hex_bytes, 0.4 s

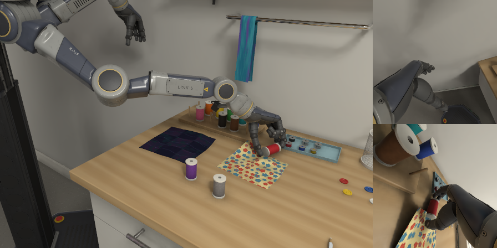R 255 443 760, 30 87 -40, 84 -5 53, 66, tips 15 6 124, 24 87 125, 6 87 125, -10 40 66, -21 39 60. L -192 193 1135, 5 100 -6, -32 -4 -95, 96, tips 15 12 123, 21 -106 124, 4 -106 125, -13 -107 122, -28 -104 102. Camera 1364, 0 43 90, 100 0 0

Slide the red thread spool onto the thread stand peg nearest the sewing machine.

7FF7FB7FA80080080066B7FF83F8008007BD8007FD7BE801800800800800800800800800800800800800000800800800800800800800800800800800800800800800
